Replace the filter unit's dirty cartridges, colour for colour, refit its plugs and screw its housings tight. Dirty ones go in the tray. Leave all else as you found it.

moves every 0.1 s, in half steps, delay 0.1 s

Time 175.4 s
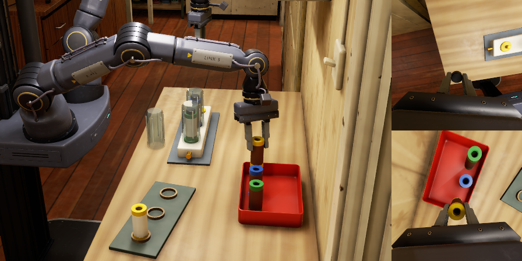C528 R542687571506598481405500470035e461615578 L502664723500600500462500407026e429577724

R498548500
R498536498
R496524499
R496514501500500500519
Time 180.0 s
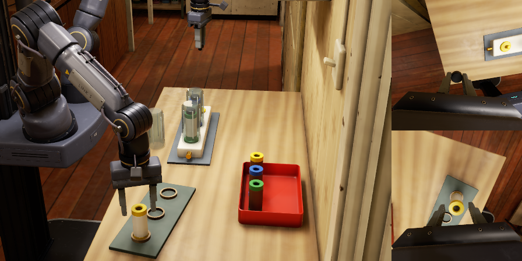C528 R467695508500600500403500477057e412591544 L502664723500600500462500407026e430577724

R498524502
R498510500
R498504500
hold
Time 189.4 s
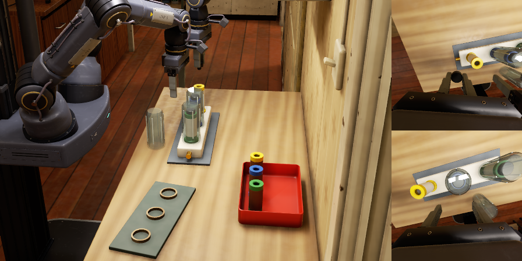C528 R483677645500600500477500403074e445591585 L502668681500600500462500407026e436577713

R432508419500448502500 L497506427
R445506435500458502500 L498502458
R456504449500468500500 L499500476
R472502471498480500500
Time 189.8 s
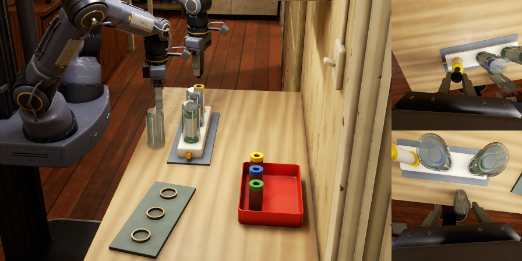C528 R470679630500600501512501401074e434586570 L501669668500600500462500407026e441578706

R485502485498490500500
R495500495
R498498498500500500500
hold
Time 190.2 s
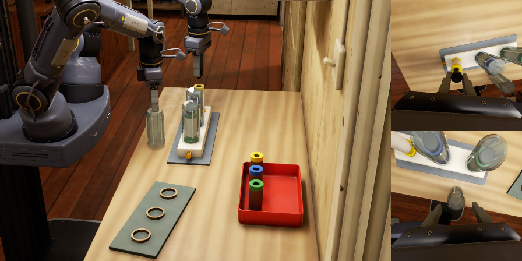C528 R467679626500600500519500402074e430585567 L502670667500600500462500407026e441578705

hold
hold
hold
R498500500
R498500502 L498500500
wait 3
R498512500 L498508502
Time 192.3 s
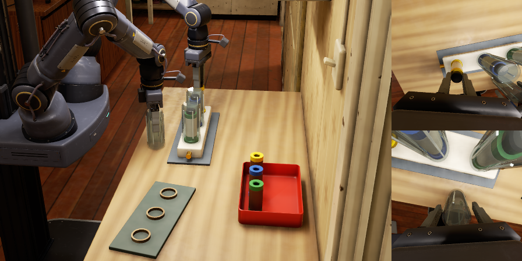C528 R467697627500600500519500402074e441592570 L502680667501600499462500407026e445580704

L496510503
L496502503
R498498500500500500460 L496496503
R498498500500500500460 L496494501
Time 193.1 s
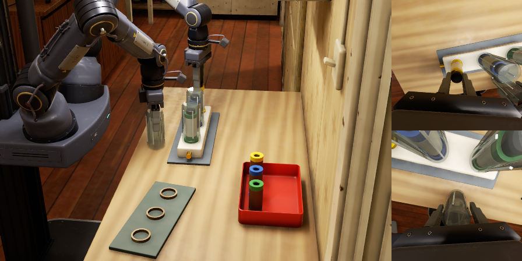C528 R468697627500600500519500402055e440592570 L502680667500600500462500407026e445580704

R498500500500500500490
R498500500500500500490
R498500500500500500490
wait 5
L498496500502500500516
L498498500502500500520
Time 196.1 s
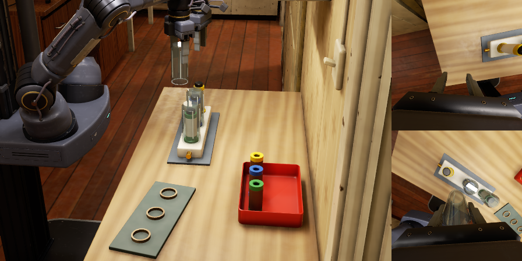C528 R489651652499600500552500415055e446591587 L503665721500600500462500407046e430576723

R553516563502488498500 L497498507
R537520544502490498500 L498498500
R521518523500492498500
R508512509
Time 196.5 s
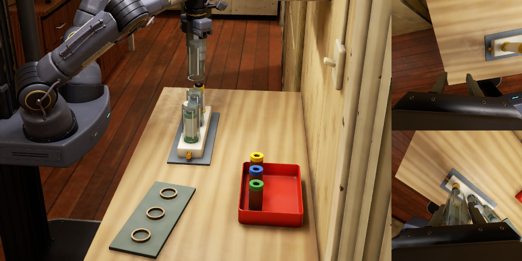C528 R500655666499600500560500420055e455600603 L503665724500600500462500407046e429576724

R500504500
hold
hold
hold
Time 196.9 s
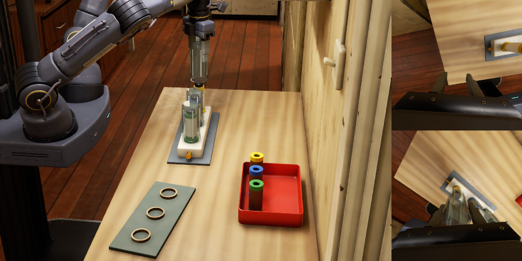C528 R502656668500600500562500421055e456602604 L503664724500600500462500407046e429576724

hold
R497498496 L497498496
R497498494
L497496496
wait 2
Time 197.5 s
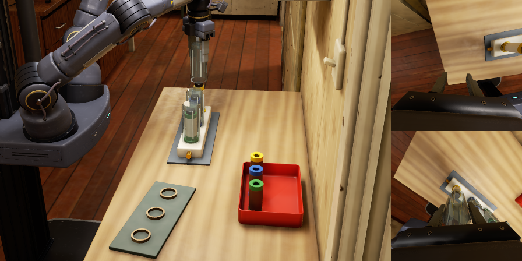C528 R502656667500600500562500421055e456601604 L503664724500600500462500407046e429576724

hold
R498508500
R496520501
R498542498
R498558498
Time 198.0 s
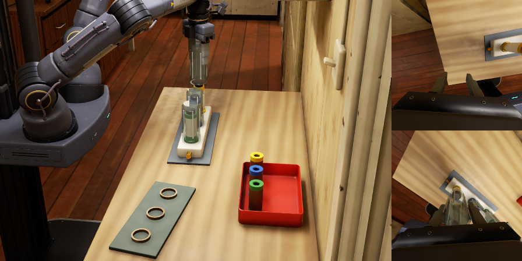C528 R501660668500600500562500421055e456602604 L503664724500600500462500407046e429576724

R498572498e520528488
R498574498502500500500
R498570498
R498556498
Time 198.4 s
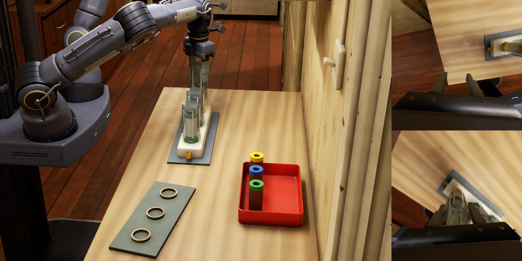C528 R502675667500600500562500421055e460607602 L503664724500600500462500407046e429576724

R498540498
R498526498
R498516498
R498510498500502500500
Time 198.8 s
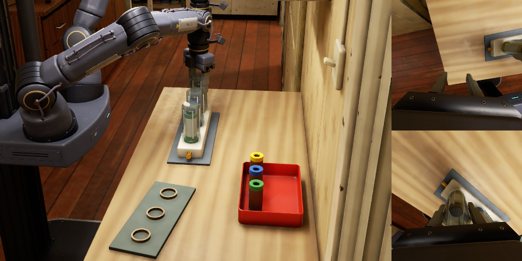C528 R501684667500600500562500421055e461610601 L503664724500600500462500407046e429576724

R498504498500516500500
R497506496500536500500
R497506496500568500500
R497506496500596500500
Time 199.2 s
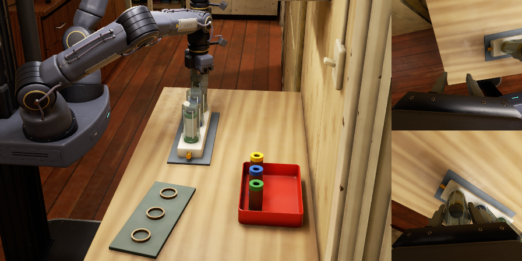C528 R502684667500600500547500412055e461610602 L503664724500600500462500407046e429576724

R497506496500610500500
R497506496500614500500
R497506496500612500500
R498506498500614500500
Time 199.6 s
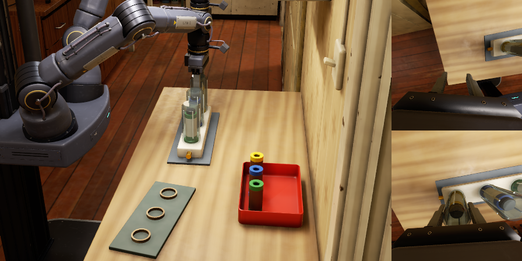C528 R502684667500600500470500405055e459606605 L503664724500600500462500407046e429576724

R498506498500612500500e490490514
R498506498500612500500
R498506498500614500500
R498506498500612500500
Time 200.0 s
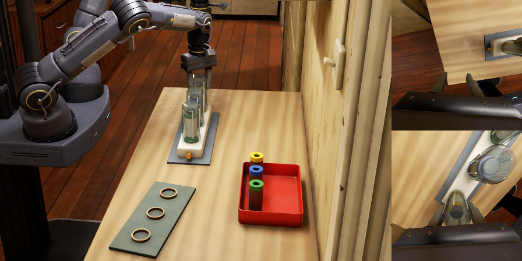C528 R501684667500600500410500456055e456602608 L503664724500600500462500407046e429576724

R498504498500614500500
R498504498500612500500
R498504498500612500500
R498504498500614500500
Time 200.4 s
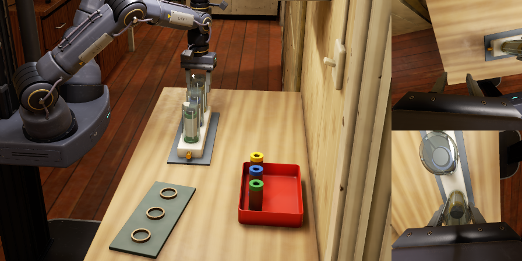C528 R501684667500600500407500536055e452599612 L503664724500600500462500407046e429576724

R498504498500614500500
R498504498500612500500
R498504498500614500500
R498504498500614500500
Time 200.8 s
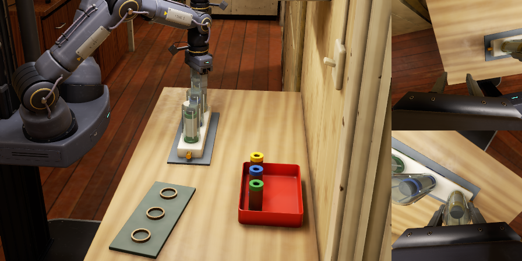C528 R501684667500600500463500593055e449596617 L503664724500600500462500407046e429576724

R498504498500612500500
R498504498500612500500
R498502498500614500500
R497502496500612500500e490500522
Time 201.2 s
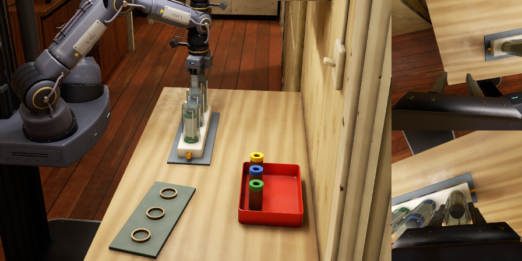C528 R501684667500600500543500590055e445594623 L503664724500600500462500407046e429576724

R497502496500612500500
R497502496500614500500
R497502496500612500500
R497502496500614500500
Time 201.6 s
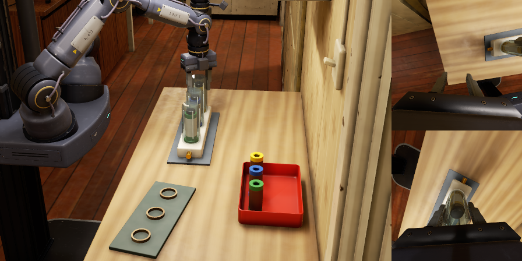C528 R501685667500600500595500531055e442593628 L503664724500600500462500407046e429577724

R497502496500614500500
R497502496500612500500
R497502496500612500500
R497502496500608500500
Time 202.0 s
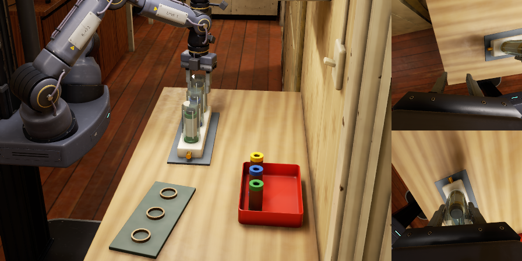C528 R501685667500600500588500452055e438594634 L503664724500600500462500407046e429577724

R497500496500584500500e482510536
R497500496500556500500e481512538
R497500496500528500500
hold
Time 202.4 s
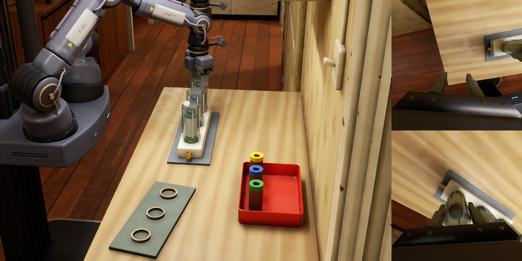C528 R501685667500600500551500414055e434595641 L503664724500600500462500407046e429576724

hold
R497500496500500500514
hold
hold
hold
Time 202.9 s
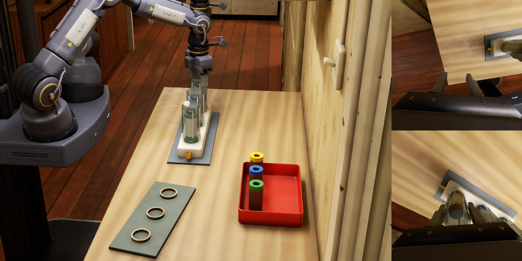C528 R501685667500600500550500413060e433596642 L503664724500600500462500407046e429576724

hold
hold
R498498500500498500500
R498498500500484500500
R498498498500464500500
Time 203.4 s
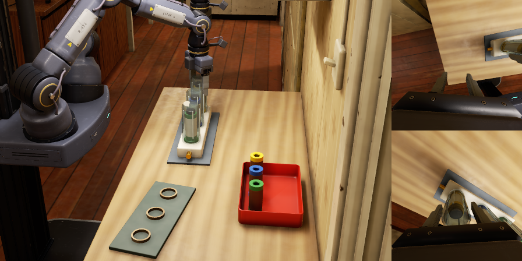C528 R501685667500600500550500413069e434596642 L503664724500600500462500407046e429576724

R498498498502432500500
R498498498502404500500
R498498498500392500500
R498498498500390500500
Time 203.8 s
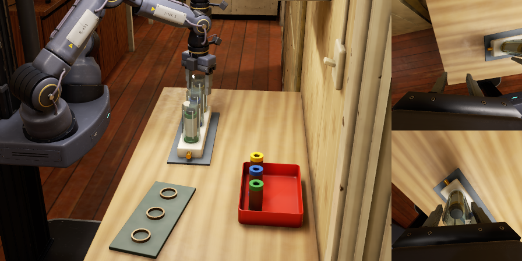C528 R501685667500600500584500445069e436594638 L503664724500600500462500407046e429576724

R498498498500388500500
R498498498500390500500
R498500498500390500500
R500498498502390500500
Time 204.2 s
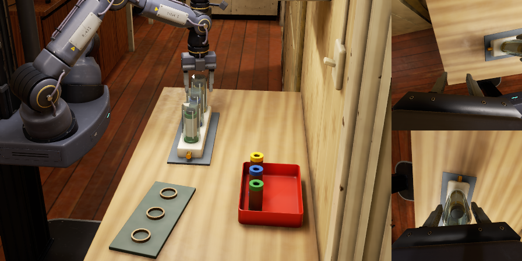C528 R501685667500600499597500524069e439594632 L503664724500600500462500407046e429576724

R498498498502388500500
R498498498500390500500
R498500498500390500500
R498498498500388500500
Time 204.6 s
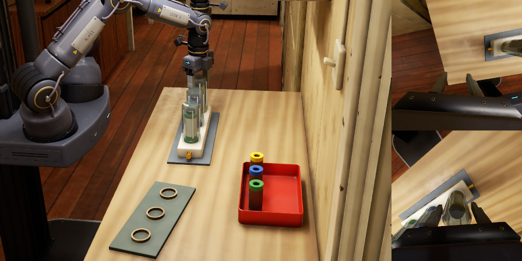C528 R501685667500600500550500587069e443594626 L503664724500600500462500407046e429576724

R498498498500388500500
R498498498500388500500
R497498496500388500500
R498498498500390500500
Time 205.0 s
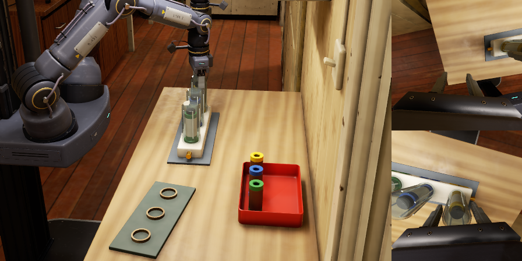C528 R501685667500600500470500595069e447595620 L503664724500600500462500407046e429576724

R498500498500390500500
R498500498500388500500
R498498498500390500500
R498498498500390500500
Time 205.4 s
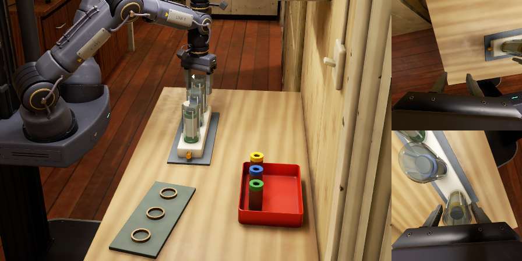C528 R501685667500600500410500544069e450597615 L503664724500600500462500407046e429576724

R498500498500390500500
R498500498500388500500
R498498498500388500500
R498498498502390500500
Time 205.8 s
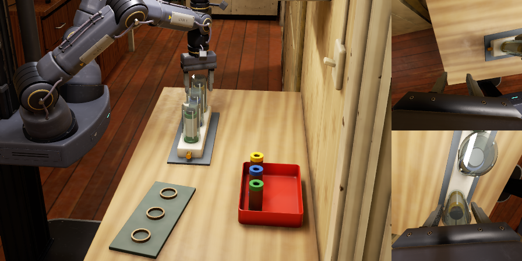C528 R501685667500600500407500464069e454600611 L503664724500600500462500407046e429576724

R498498498502390500500
R498500498500388500500
R498500498500388500500
R500498498500388500500
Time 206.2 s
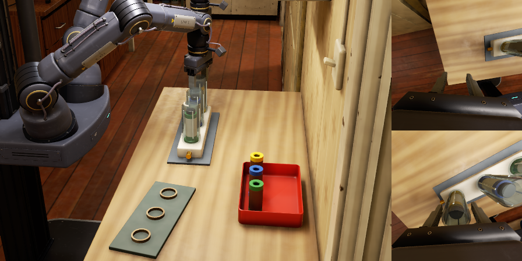C528 R501685667500600500462500408069e457604607 L503664724500600500462500407046e429576724

R500498498500388500500
R498498498500392500460
R496500499500418500460
R498498498502450500460
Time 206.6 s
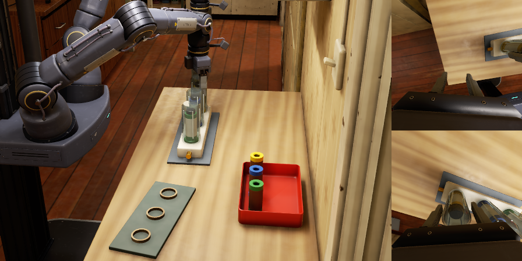C528 R501685667500600500541500409069e460608604 L503664724500600500462500407046e429576724

R498498498502474500500
R498498498500490500460
R498498498500498500490
R498498498500500500490
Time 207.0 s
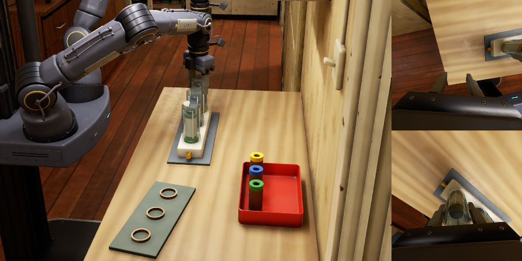C528 R501685667500600500562500422055e460609603 L503664724500600500462500407046e429576724

R498498498500502500490
R498498498500504500500
R498500498500516500500
R498500498500536500500
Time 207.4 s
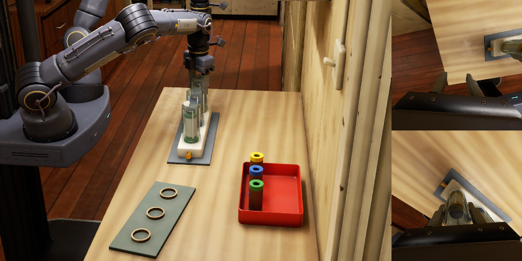C528 R501685667500600500560500420055e460608603 L503664724500600500462500407046e429576724

R498502498500568500500
R498502498500594500500
R498502498500608500500
R498500498500612500500e490488512
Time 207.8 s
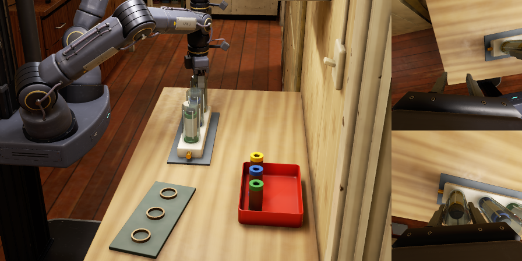C528 R501685667500600500509500400055e459606605 L503664724500600500462500407046e429576724

R498500498500610500500
R497500496500610500500
R497500496500612500500
R497500496500614500500
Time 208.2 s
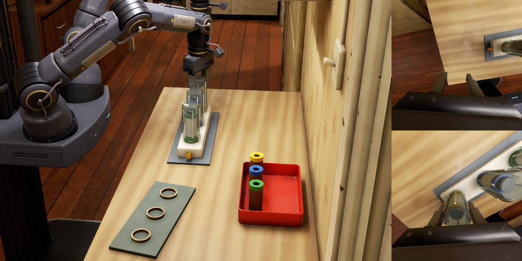C528 R501685667500600500434500425055e456603607 L503664724500600500462500407046e429577724

R497500496500610500500
R497500496500612500500
R497500496500610500500
R497500496500612500500
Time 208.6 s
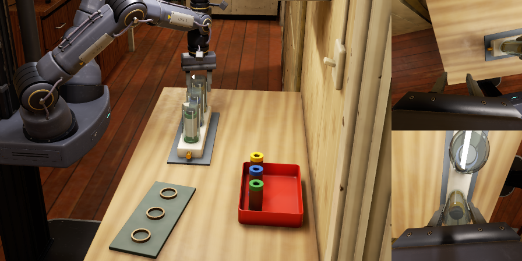C528 R501685667500600500400500496055e453599612 L503664724500600500462500407046e429577724

R497500496500612500500
R497500496500610502500
R497498496500612502500
R497498496500612502500
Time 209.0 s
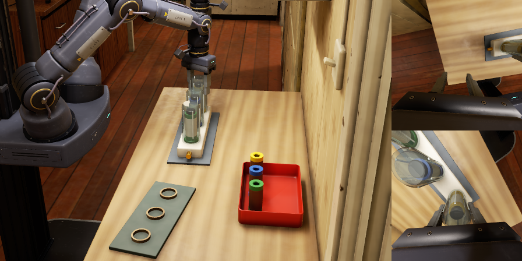C528 R502685667501600500429500571055e449596617 L503664724500600500462500407046e429577724

R497498496500612502500
R497498496500612502500
R497498496500612500500
R498498498500610500500
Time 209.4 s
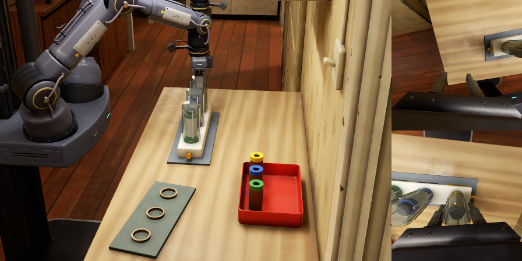C528 R502685667500600500504500600055e445595623 L503664724500600500462500407046e429577724

R498498498500610500500
R498498498500612500500
R498498498500612500500
R498498498500610500500
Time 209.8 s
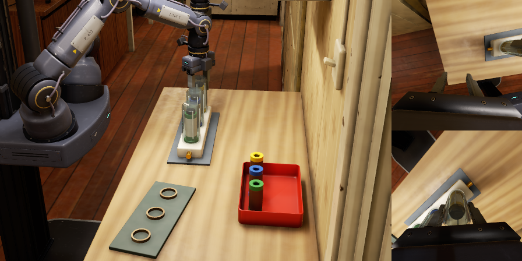C528 R501685667500600500576500565055e441594629 L503664724500600500462500407046e429577724

R498498498500610500500
R498496498500608500500
R498496498500612500500
R498496498500612500500
